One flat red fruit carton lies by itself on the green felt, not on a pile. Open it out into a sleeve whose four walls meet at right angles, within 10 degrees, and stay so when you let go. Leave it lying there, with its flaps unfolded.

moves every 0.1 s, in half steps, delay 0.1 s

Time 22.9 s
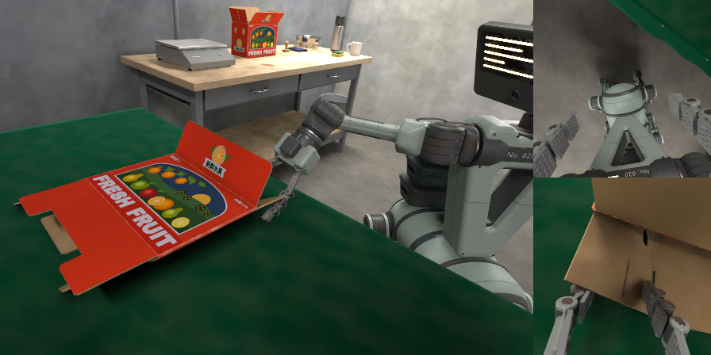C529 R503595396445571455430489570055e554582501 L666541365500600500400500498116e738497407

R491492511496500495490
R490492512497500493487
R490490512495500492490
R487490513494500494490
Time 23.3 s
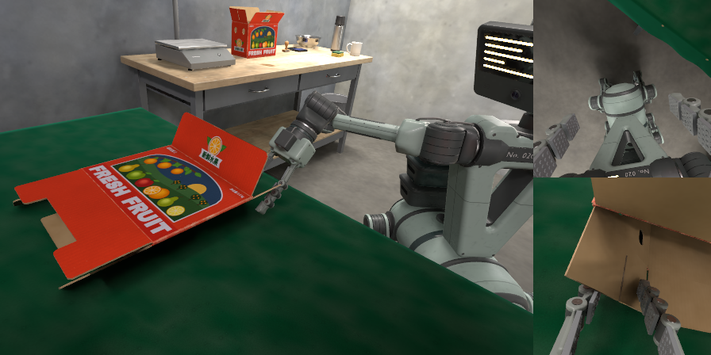C529 R501593398447571454430493571039e555582502 L666541365500600500400500498116e738497407

R487492513494500494490
R484492514494500494484
R484494514497498493490
R481494514497500493490
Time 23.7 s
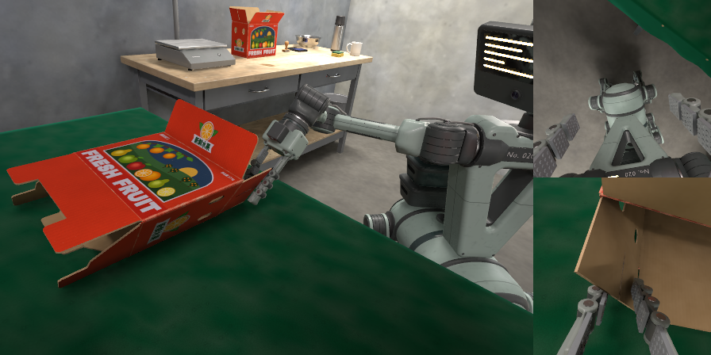C529 R498591401449572452429497571022e556583503 L666541365500600500400500498116e738497407

R480496516494500494490
R479500518494500494490e505514503
R479502518497500493490e502512501
R488502511499500494492
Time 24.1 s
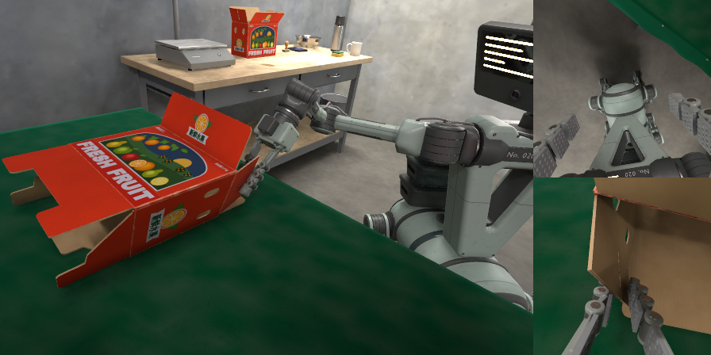C529 R494589405452572450429502571012e557584504 L666541365500600500400500498116e738497407

R497502505499500497494
R499502502500500500495
hold
hold
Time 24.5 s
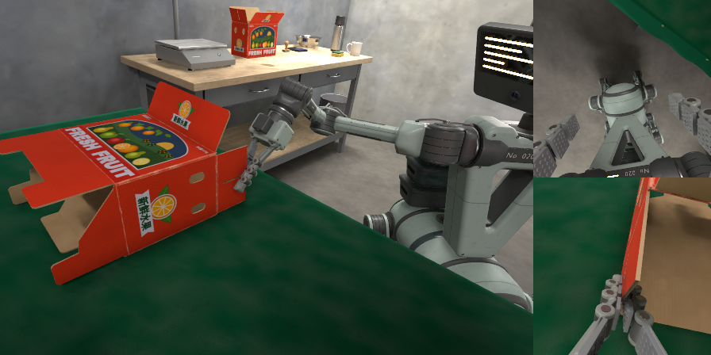C529 R493590406453572450429503570002e557585504 L666541365500600500400500498116e738497407

R500498500498500499522
hold
R500500500500500500500
hold
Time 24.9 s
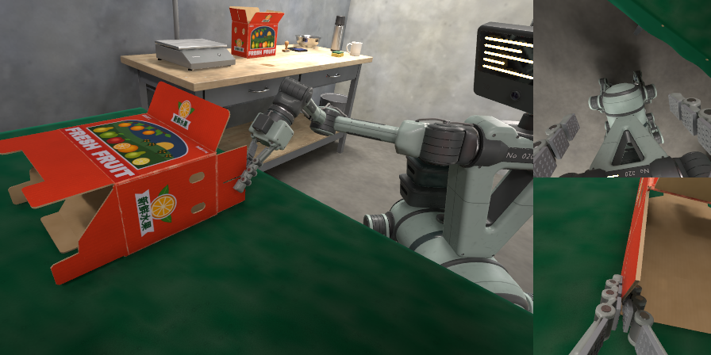C529 R493590406453573450429503570009e557585504 L666541365500600500400500498116e738497407

hold
hold
hold
hold
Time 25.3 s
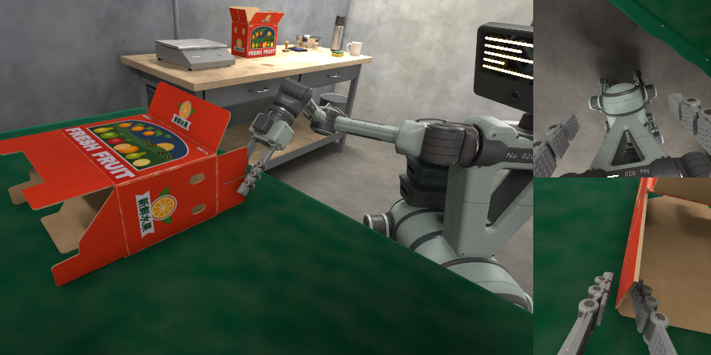C529 R493590406453572450429503570028e557585504 L666541365500600500400500498116e738497407

R503496502
R519484512505502496500
R535470523513506491500
R543450532515520488500e488458490
R539432539516534486500
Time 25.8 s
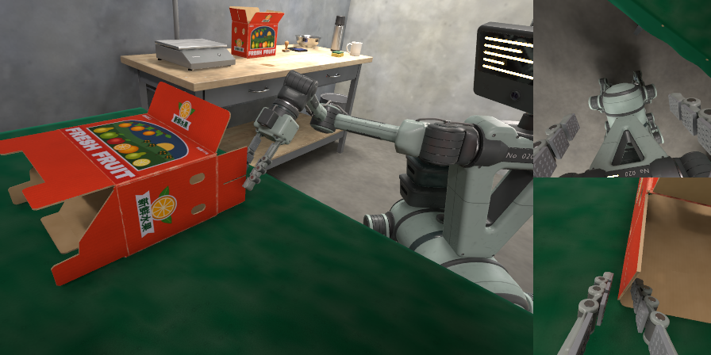C529 R498585410454577456432502573028e556579503 L666541365500600500400500498116e738497407

R515418540512536489500
R485412535507530493500
R464408527504516493500e485428471
R454406516503506495500e494412472
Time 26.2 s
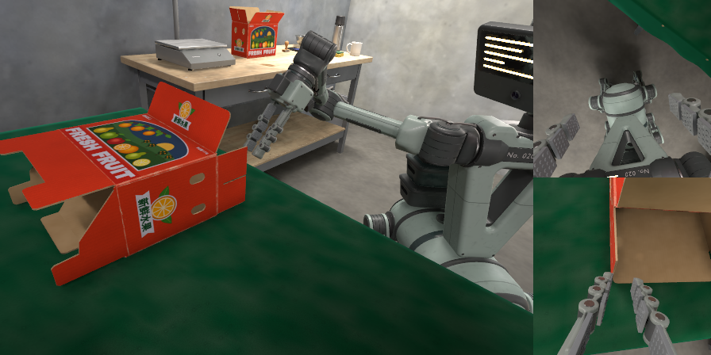C529 R498564418452584473451500587028e552564498 L666541365500600500400500498116e738497407

R451404502502502497500e498402466
R451408488502500497500e502400459
R441420477e496414443
R429438469
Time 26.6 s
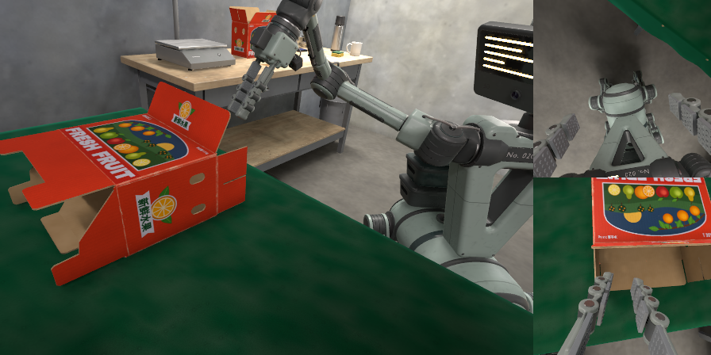C529 R489546418455586475452500588028e552543488 L666541365500600500400500498116e738497407

R419480463
R424518466
R467548496
R512562526
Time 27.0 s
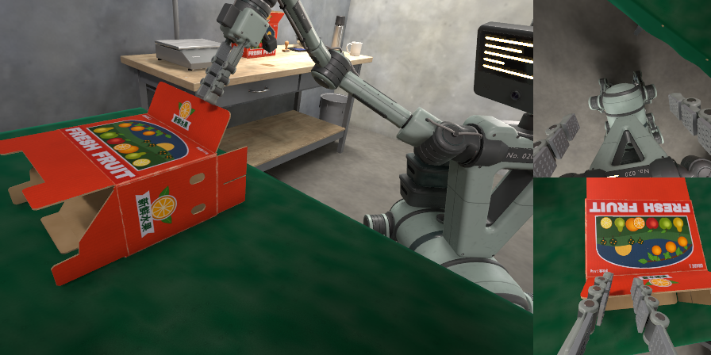C529 R474544411456586475452500588028e548542479 L666541365500600500400500498116e738497407

R528558534499500502500
R525554528
R520554520
R517552518
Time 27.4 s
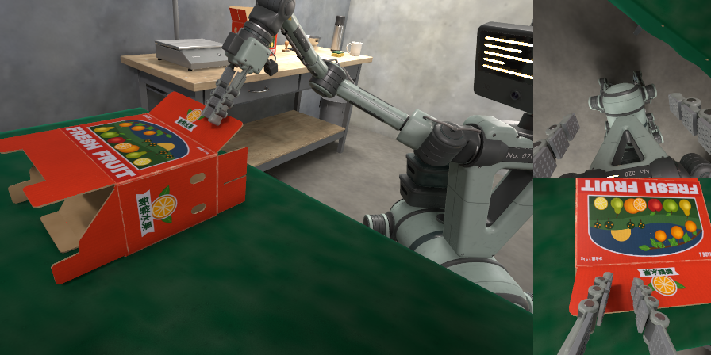C529 R479557417454585475452500588028e551551491 L666541365500600500400500498116e738497407

R510532511
hold
hold
hold
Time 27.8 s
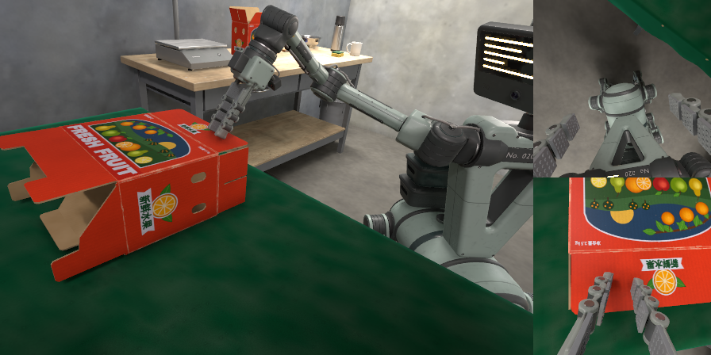C529 R481562419455585475452500588028e552553494 L666541365500600500400500498116e738497407

R506486506
R513470513501500498540
R520454529502500497540
R523442543503500495540e511478505
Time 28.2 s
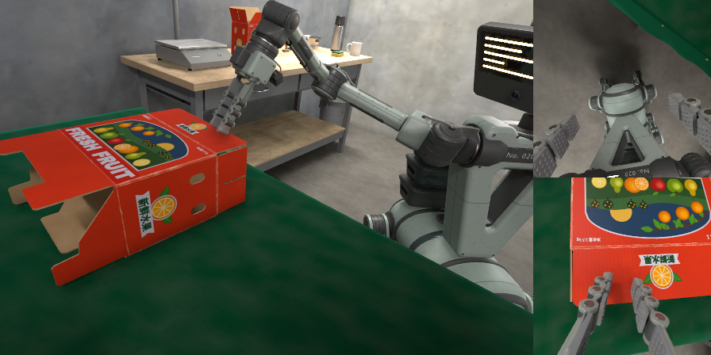C529 R483558421455586475452500588028e553550494 L666541365500600500400500498116e738497407

R526438549503500495540
R527444543503500495540
R517466525502500497540
R505488508501500498540
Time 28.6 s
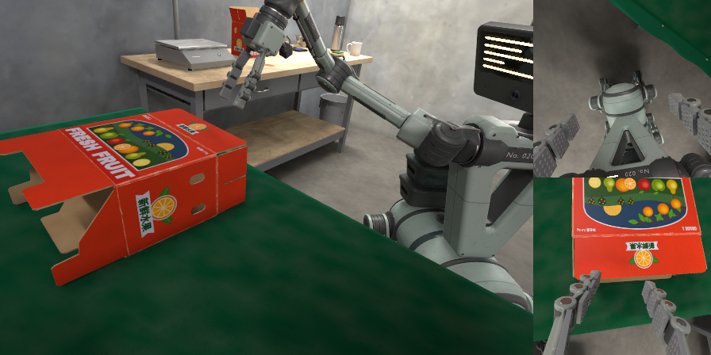C529 R489545431459588477452500588072e556545496 L666541365500600500400500498116e738497407

R497502501500500500539
hold
hold
R500500500
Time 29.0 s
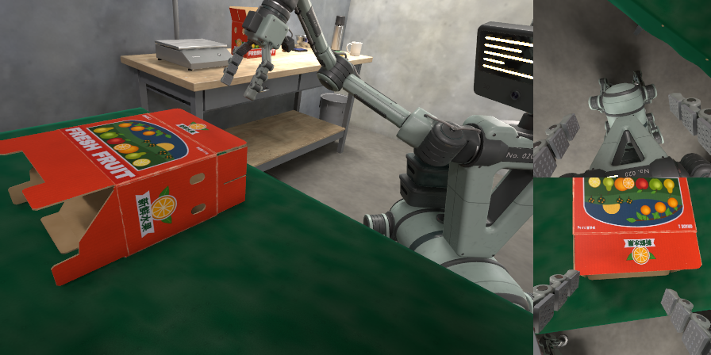C529 R489545431459588477452500588116e556545496 L666541365500600500400500498116e738497407

hold
hold
hold
hold
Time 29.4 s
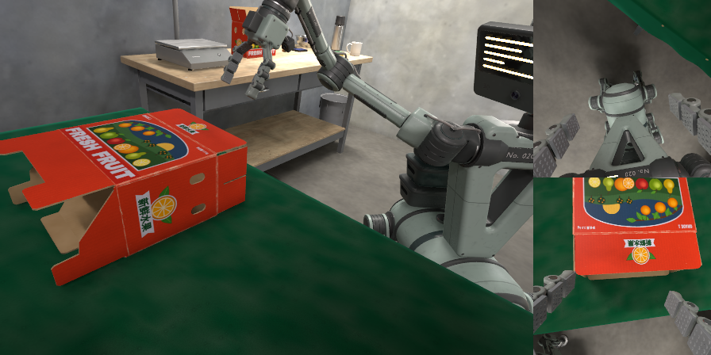C529 R489545431459588477452500588116e556545496 L666541365500600500400500498116e738497407

hold
hold
hold
hold
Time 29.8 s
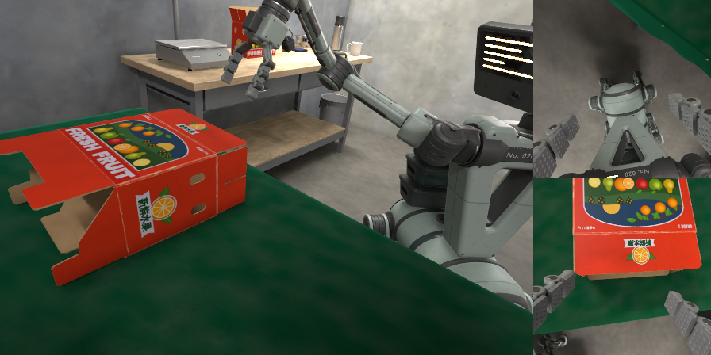C529 R489545431459588477452500588116e556545496 L666541365500600500400500498116e738497407

done
